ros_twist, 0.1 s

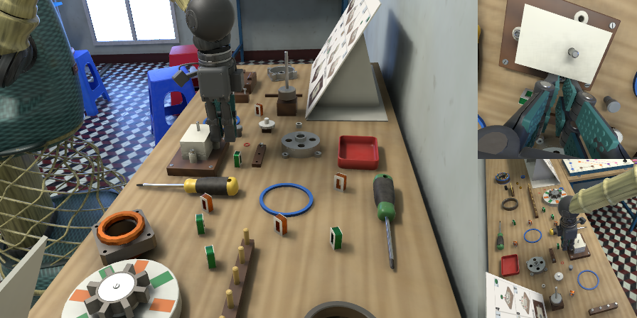R 618 -608 59, 0 0 -100, 35 94 0, 8. Camera 562 -1341 423, 10 86 -51, 98 -16 -8

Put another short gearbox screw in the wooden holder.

twist: {linear: {x: 0.000, y: 0.000, z: 0.010}, angular: {x: 0.00, y: 0.00, z: 0.00}}
gripper: {position: 0.006}
